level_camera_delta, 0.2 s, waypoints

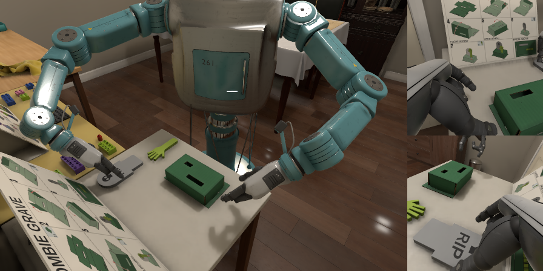R -287 531 516, 29 90 33, 75 0 -66, 62, tips 15 -6 125, 15 99 126, 6 43 74. L 72 490 400, -52 74 42, 63 0 77, 44, tips 15 -6 124, 15 -87 125, 6 -44 74. Base. Camera 1337, -1 62 78, 100 1 0

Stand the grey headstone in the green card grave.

R510532510499499500500t500500500i500500500m500500500 L501499499499501499499t500500500i500500500m500500500 B500500500
